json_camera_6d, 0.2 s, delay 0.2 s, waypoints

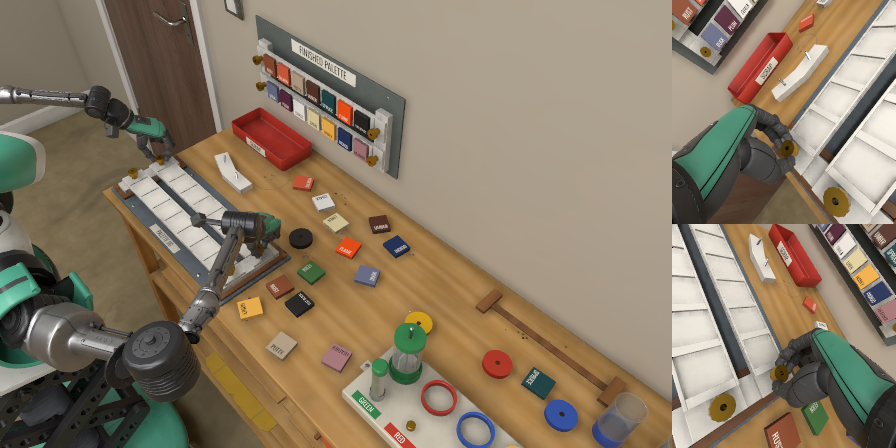R -182 57 1291, 0 69 73, 18 -72 68, 16, tips 14 31 124, 23 63 125, 5 61 124, -10 41 57, -21 41 51. L -492 -187 1521, -1 68 73, -94 25 -24, 15, tips 14 -32 123, 23 -64 125, 5 -60 123, -10 -43 56, -22 -42 51. Base. Camera 1042, -1 -68 -73
{"right": {"position": [-0.182, 0.057, 1.291], "rotation": [-0.984, -0.125, 0.123, 0.175, -0.715, 0.677], "gripper": 0.016, "thumb": [0.014, 0.031, 0.124], "index": [0.023, 0.063, 0.125], "middle": [0.005, 0.061, 0.124], "ring": [-0.010, 0.041, 0.057], "little": [-0.021, 0.041, 0.051]}, "left": {"position": [-0.492, -0.187, 1.521], "rotation": [0.350, 0.685, -0.639, -0.937, 0.251, -0.243], "gripper": 0.015, "thumb": [0.014, -0.032, 0.123], "index": [0.023, -0.064, 0.125], "middle": [0.005, -0.060, 0.123], "ring": [-0.010, -0.043, 0.056], "little": [-0.022, -0.042, 0.051]}, "base": [0.000, 0.000, 0.000]}

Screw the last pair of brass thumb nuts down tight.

{"right": {"position": [-0.184, 0.055, 1.293], "rotation": [-0.614, -0.577, 0.539, 0.789, -0.447, 0.421], "gripper": 0.000, "thumb": [0.020, 0.054, 0.116], "index": [0.022, 0.052, 0.121], "middle": [0.005, 0.054, 0.122], "ring": [-0.010, 0.042, 0.056], "little": [-0.021, 0.042, 0.051]}, "left": {"position": [-0.490, -0.187, 1.522], "rotation": [-0.369, 0.683, -0.631, -0.929, -0.272, 0.250], "gripper": 0.000, "thumb": [0.017, -0.056, 0.114], "index": [0.021, -0.049, 0.120], "middle": [0.005, -0.053, 0.120], "ring": [-0.010, -0.043, 0.056], "little": [-0.022, -0.042, 0.051]}, "base": [0.000, 0.000, 0.000]}
